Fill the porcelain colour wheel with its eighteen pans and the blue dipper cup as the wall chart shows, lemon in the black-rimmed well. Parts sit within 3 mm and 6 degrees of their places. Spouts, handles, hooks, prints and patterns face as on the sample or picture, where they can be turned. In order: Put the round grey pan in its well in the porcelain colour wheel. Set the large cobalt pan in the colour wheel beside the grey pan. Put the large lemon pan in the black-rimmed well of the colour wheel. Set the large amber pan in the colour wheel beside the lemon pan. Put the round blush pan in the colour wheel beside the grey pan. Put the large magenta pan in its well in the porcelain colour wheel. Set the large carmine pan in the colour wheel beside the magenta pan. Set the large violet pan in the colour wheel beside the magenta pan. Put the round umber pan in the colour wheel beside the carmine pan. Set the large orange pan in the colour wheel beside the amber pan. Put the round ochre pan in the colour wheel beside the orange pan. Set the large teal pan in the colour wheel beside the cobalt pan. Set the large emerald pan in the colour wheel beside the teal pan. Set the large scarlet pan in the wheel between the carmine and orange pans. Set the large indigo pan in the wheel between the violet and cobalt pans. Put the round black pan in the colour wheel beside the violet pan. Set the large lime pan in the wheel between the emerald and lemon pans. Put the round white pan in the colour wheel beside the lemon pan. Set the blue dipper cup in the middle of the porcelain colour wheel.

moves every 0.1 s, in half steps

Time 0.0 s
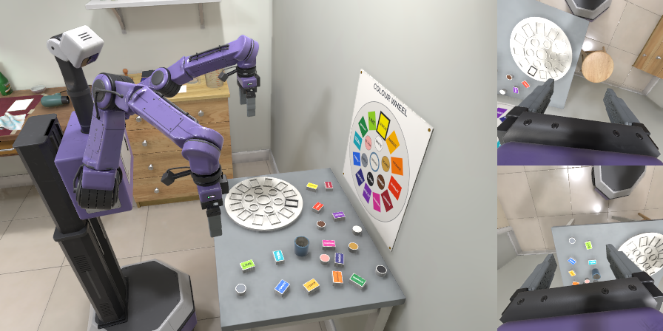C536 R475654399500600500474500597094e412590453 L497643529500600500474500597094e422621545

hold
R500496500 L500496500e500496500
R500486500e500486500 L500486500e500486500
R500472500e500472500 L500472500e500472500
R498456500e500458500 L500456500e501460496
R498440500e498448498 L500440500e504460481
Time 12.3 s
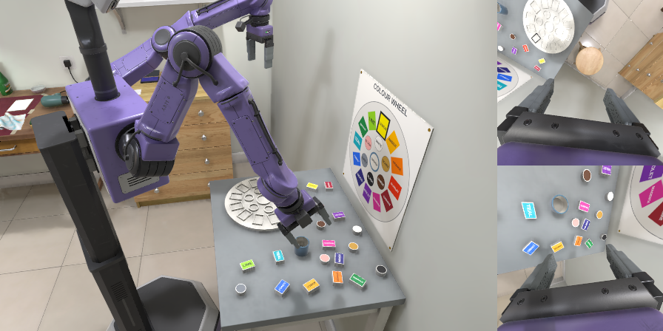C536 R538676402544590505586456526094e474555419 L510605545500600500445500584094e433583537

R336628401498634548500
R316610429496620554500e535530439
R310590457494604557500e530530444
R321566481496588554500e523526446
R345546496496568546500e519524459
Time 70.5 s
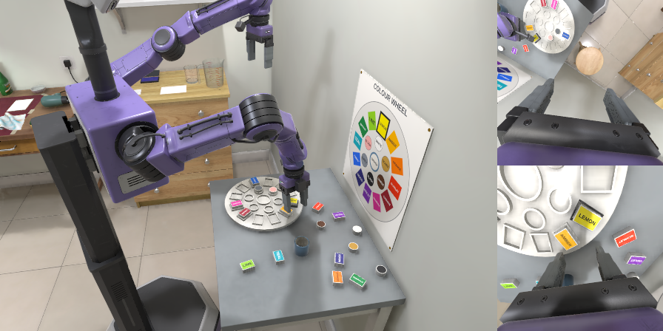C536 R541706463507599486589501545058e507593419 L509605545500600500445500584094e433583537

R649500495518530506500
R647502498517532504500
R641510499517532504500
R631520499517530502500
R602530500515524503500
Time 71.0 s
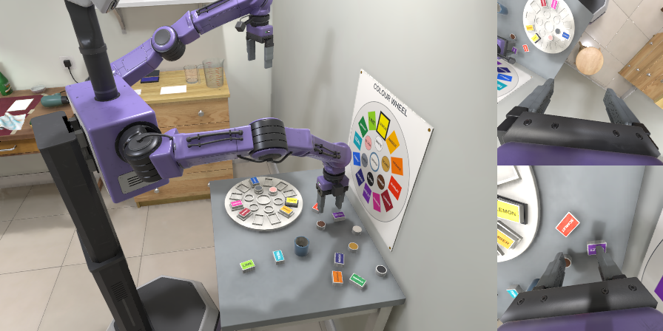C536 R570708463500600496597501525058e510609421 L510605545500600500445500584094e433583537

R572534500511518502500
R537528502
hold
hold
hold
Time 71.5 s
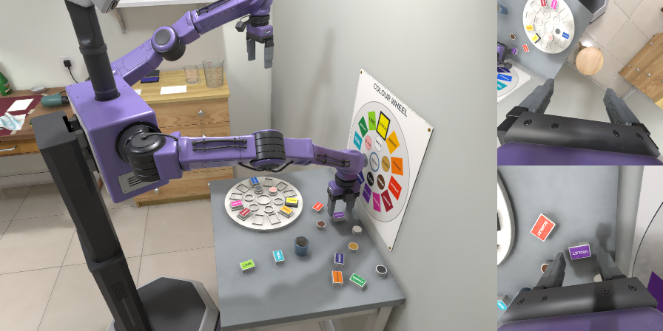C536 R577712462499600500598501519058e511620426 L509605545500600500445500584094e433583536

hold
R500500502
hold
hold
hold
R498512500
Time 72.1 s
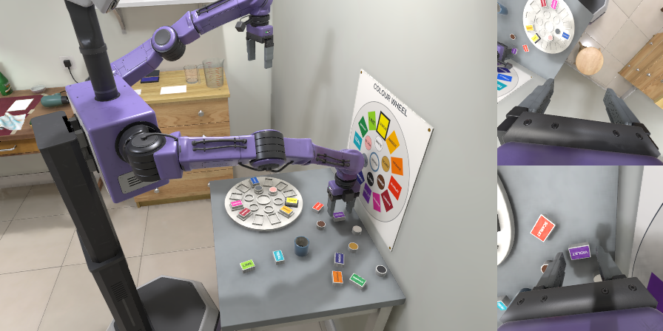C536 R577712463500600500598500519058e511620426 L509605545500600500445500584094e433583536

R500526500
R500532500
R500526502
R500516500
hold
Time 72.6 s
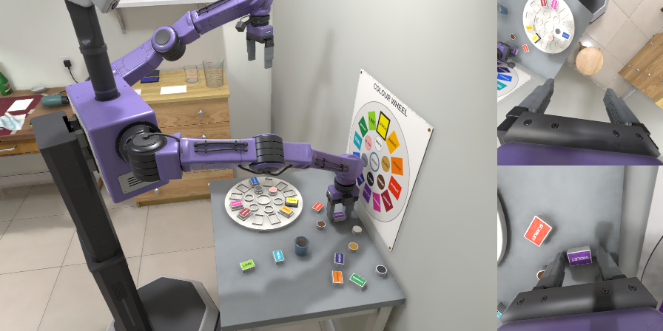C536 R577717463499600500598501519058e510624428 L510605545500600500445500584094e433583537

hold
R500498500500500498479
hold
hold
hold
R498496500500500500497
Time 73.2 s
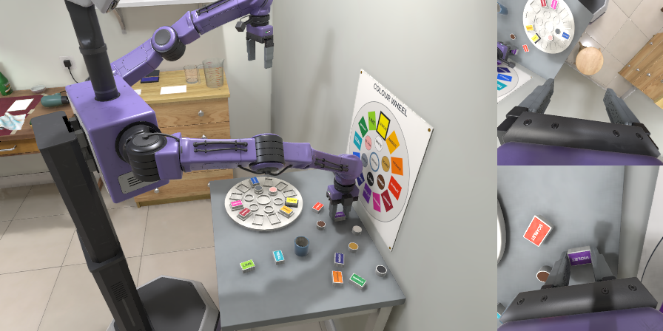C536 R577717463500600500598500519040e510624428 L510605545500600500445500584094e433583537

R498482500500502500497
R492462502
R467440509500506500500e505426468
R435428519500510502500e498396455
R400440529500514502500
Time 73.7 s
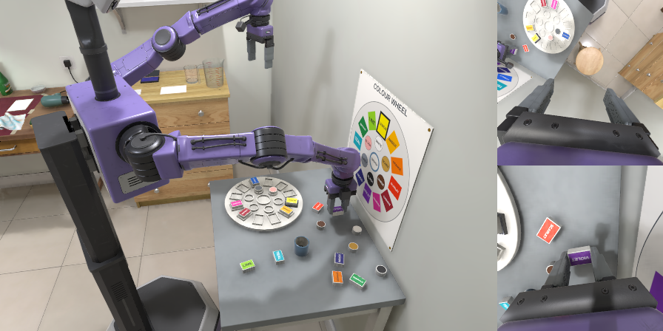C536 R573709464501600500599499516040e511614424 L510605545500600500445500584094e433583537

R374462534500516502500
R361484539500516502500
R356494543500516502500
R354498543500518502500
R352500544500518500500
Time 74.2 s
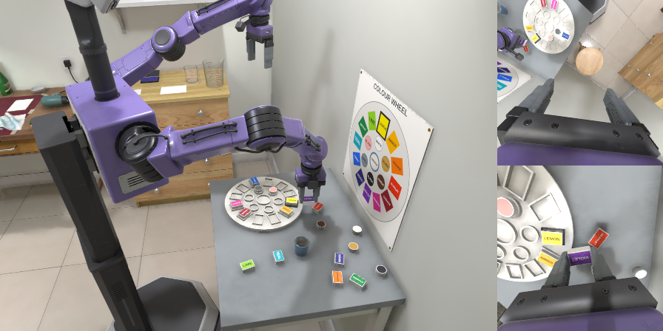C536 R547704472500600500600500505040e508598417 L509605545500600500445500584094e433583536

R352500544500518500500
R351500542500518500500e483454533
R352500544500516502500e483458543
R353500541500516502500
R353500541500518502500
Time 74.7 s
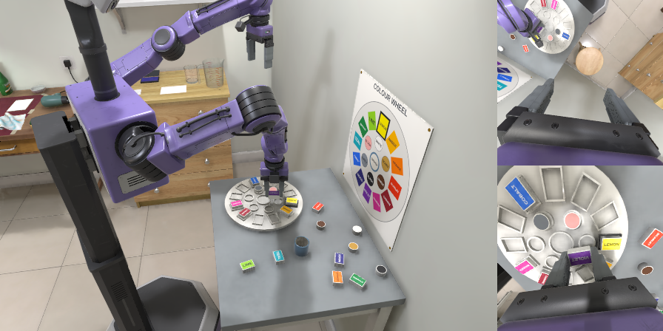C536 R517704481501600500600499493040e505589424 L509605545500600500445500584094e433583537

R355500541500518502500
R357504540500518502500
R367508538500516502500
R394514530500514500500
R429520520500510500500e482502555
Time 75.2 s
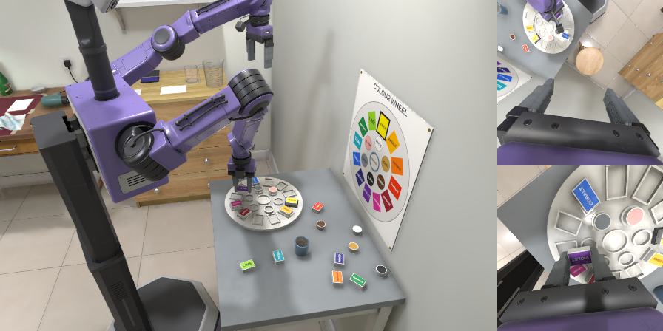C536 R490705488500600500598500482040e500585437 L509605545500600500445500584094e432583537

R461518511e489504535
Re496504517
hold
hold
hold
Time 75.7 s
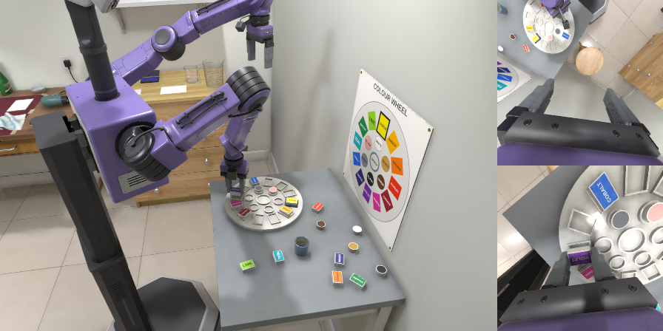C536 R485708490500600500598500479040e499586442 L510605545500600500445500584094e433583537

hold
R500506502
R500514502
R500524500
R500526500
R500524500
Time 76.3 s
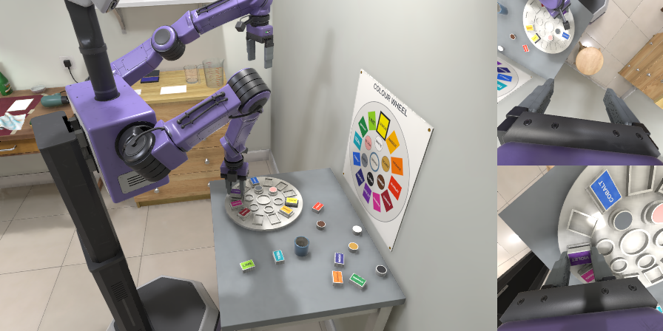C536 R485711490500600500598500479040e500588443 L510605545500600500445500584094e433583537

R500518500500500500511
R500510500
hold
hold
R500498500
R502482500
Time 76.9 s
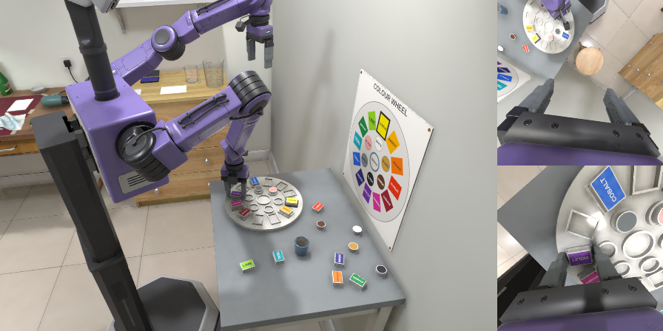C536 R485713490500600500598500479051e500589444 L509605545500600500445500584094e433583537

R509466496
R537460481
R570466464500502500495
R601480447e519492420
R619490438e520502416
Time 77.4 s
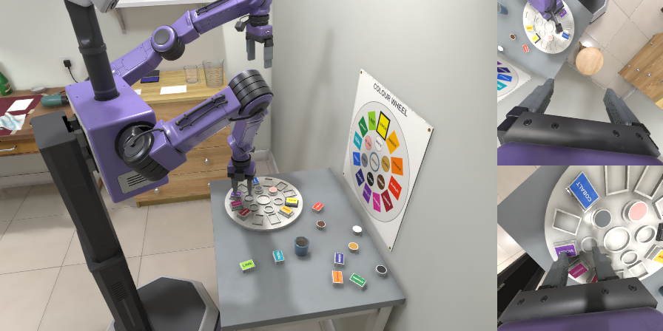C536 R494707486500600500598500479046e502586435 L509605545500600500445500584094e433583537

R629498434500502500500e518510418
R630500432
R630500432500502500500
R628500432
R628500432500502500500
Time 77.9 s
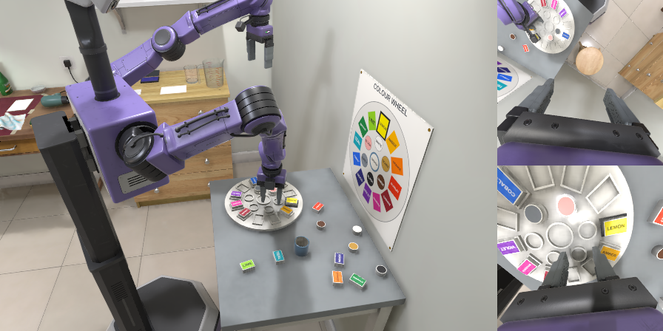C536 R520707472500600500597500477046e505589418 L509605545500600500445500584094e433583537

R630500432
R631500434500502498500
R631502434
R625508435500502498500
R617516439
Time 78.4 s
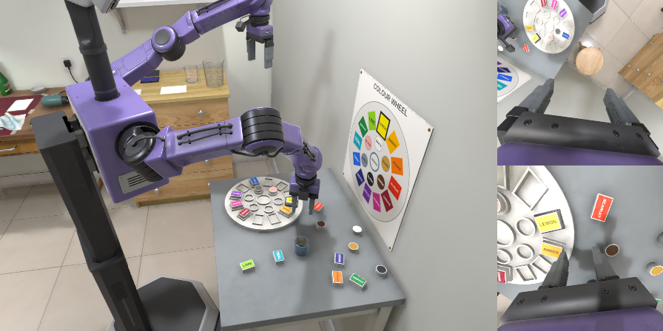C536 R546707459500600500597500476046e507597409 L510605545500600500445500584094e433583537

R592524453
R564528467500502498500
R533522482
R515512493
hold
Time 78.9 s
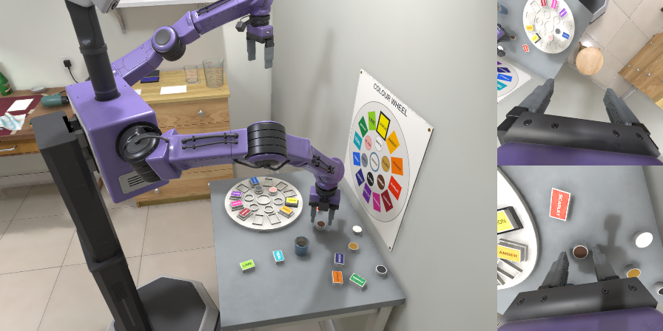C536 R559712452500600500597500475046e509604409 L510605545500600500445500584094e433583536

R500500502500500500500
hold
hold
hold
R498514500
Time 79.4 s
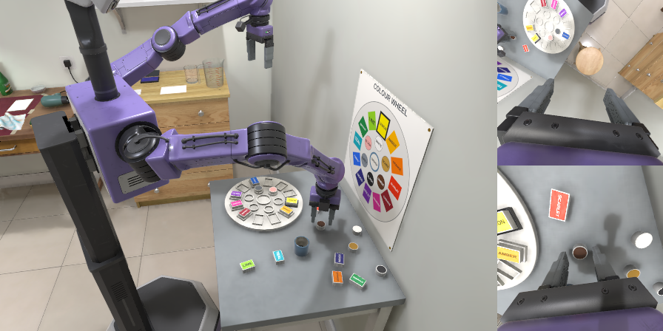C536 R559712452500600500597500475046e509605409 L510605545500600500445500584094e433583536

R498526500
R498532500e503514514
R500526500
R500516500
hold
